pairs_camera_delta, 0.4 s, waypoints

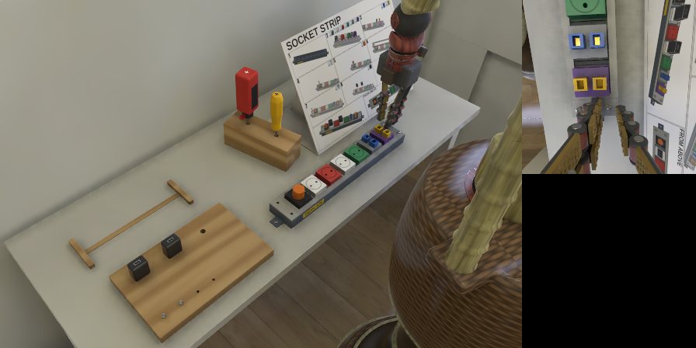R 329 -151 1284, 0 69 72, -68 -53 51, 20. Base. Camera 879, 0 -69 -72

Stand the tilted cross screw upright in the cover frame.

position x=+0 y=+6 z=+7 rotation rx=+0.2 ry=+0.0 rz=+0.0 grip=-2 | base forward=+0 left=+0 turn_left=+0.0
